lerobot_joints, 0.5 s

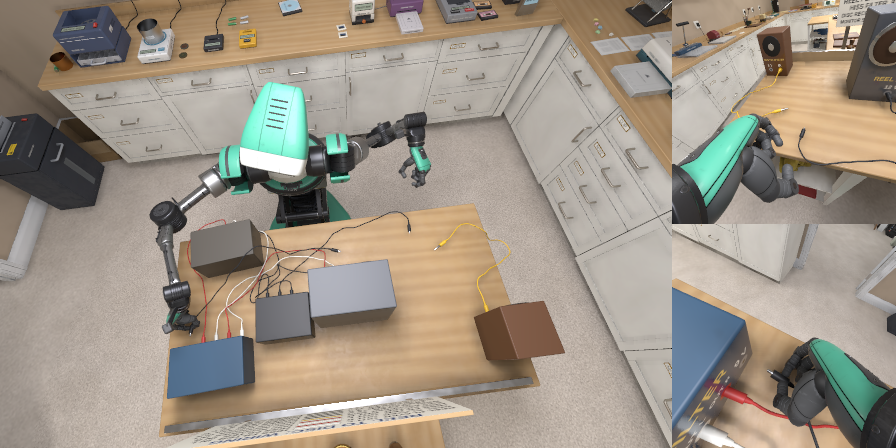R joints 114 54 -81 79 65 -96 116, 678 -372 30, 29 30 -91, 7 -95 -29, 1, tips 18 34 106, 19 56 108, 7 46 63, -10 44 56, -22 42 50. L joints 142 141 -62 132 109 -98 38, 250 454 137, 26 -39 -88, -82 -57 1, 18, tips 17 -24 107, 17 -69 108, 6 -43 74, -10 -40 66, -21 -39 60. Torso joints 101. Base. Camera 851 172 1110, -43 -1 -90, 10 99 -5
{"right_j1.pos": 114.1, "right_j2.pos": 53.9, "right_j3.pos": -80.9, "right_j4.pos": 78.9, "right_j5.pos": 65.3, "right_j6.pos": -96.1, "right_j7.pos": 115.5, "right_grip.pos": 1, "right_thumb_x.pos": 18.0, "right_thumb_y.pos": 34.4, "right_thumb_z.pos": 106.5, "right_index_x.pos": 18.5, "right_index_y.pos": 55.8, "right_index_z.pos": 108.2, "right_middle_x.pos": 6.6, "right_middle_y.pos": 45.6, "right_middle_z.pos": 62.6, "right_ring_x.pos": -9.8, "right_ring_y.pos": 43.6, "right_ring_z.pos": 55.9, "right_little_x.pos": -22.0, "right_little_y.pos": 42.3, "right_little_z.pos": 50.5, "left_j1.pos": 141.9, "left_j2.pos": 140.6, "left_j3.pos": -61.6, "left_j4.pos": 132.0, "left_j5.pos": 109.0, "left_j6.pos": -98.4, "left_j7.pos": 38.4, "left_grip.pos": 18, "left_thumb_x.pos": 17.2, "left_thumb_y.pos": -23.8, "left_thumb_z.pos": 106.9, "left_index_x.pos": 17.0, "left_index_y.pos": -69.3, "left_index_z.pos": 107.9, "left_middle_x.pos": 6.4, "left_middle_y.pos": -43.3, "left_middle_z.pos": 73.9, "left_ring_x.pos": -9.6, "left_ring_y.pos": -40.0, "left_ring_z.pos": 65.9, "left_little_x.pos": -21.4, "left_little_y.pos": -38.9, "left_little_z.pos": 59.6, "t1.pos": 101.5, "forward.pos": 0.0, "left.pos": 0.0, "turn_left.pos": 0.0}

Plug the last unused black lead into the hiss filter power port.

{"right_j1.pos": 114.0, "right_j2.pos": 53.6, "right_j3.pos": -80.9, "right_j4.pos": 78.6, "right_j5.pos": 65.0, "right_j6.pos": -95.7, "right_j7.pos": 115.6, "right_grip.pos": 0, "right_thumb_x.pos": 19.0, "right_thumb_y.pos": 46.3, "right_thumb_z.pos": 100.5, "right_index_x.pos": 21.5, "right_index_y.pos": 43.8, "right_index_z.pos": 100.2, "right_middle_x.pos": 6.6, "right_middle_y.pos": 45.5, "right_middle_z.pos": 62.7, "right_ring_x.pos": -10.0, "right_ring_y.pos": 43.7, "right_ring_z.pos": 55.6, "right_little_x.pos": -21.6, "right_little_y.pos": 42.3, "right_little_z.pos": 50.6, "left_j1.pos": 141.9, "left_j2.pos": 140.6, "left_j3.pos": -61.6, "left_j4.pos": 132.0, "left_j5.pos": 109.0, "left_j6.pos": -98.4, "left_j7.pos": 38.4, "left_grip.pos": 18, "left_thumb_x.pos": 16.6, "left_thumb_y.pos": -23.2, "left_thumb_z.pos": 106.8, "left_index_x.pos": 17.2, "left_index_y.pos": -69.9, "left_index_z.pos": 108.3, "left_middle_x.pos": 6.4, "left_middle_y.pos": -43.4, "left_middle_z.pos": 74.0, "left_ring_x.pos": -9.7, "left_ring_y.pos": -40.0, "left_ring_z.pos": 66.0, "left_little_x.pos": -21.3, "left_little_y.pos": -38.9, "left_little_z.pos": 59.7, "t1.pos": 101.5, "forward.pos": 0.0, "left.pos": 0.0, "turn_left.pos": 0.0}
